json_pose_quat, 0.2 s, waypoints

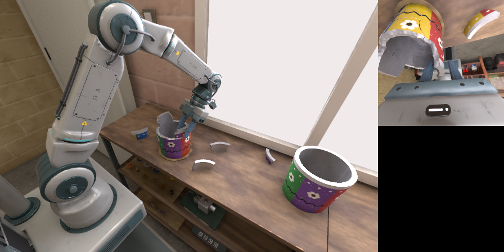R 439 -80 151, -54 19 -82, -25 -97 -7, 38. Camera 35 -432 579, 63 50 -60, 61 -80 -2
{"arm": {"position": [0.439, -0.080, 0.151], "rotation": [0.068, -0.947, 0.109, 0.293], "gripper": 0.038}}

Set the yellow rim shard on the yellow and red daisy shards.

{"arm": {"position": [0.439, -0.080, 0.152]}}
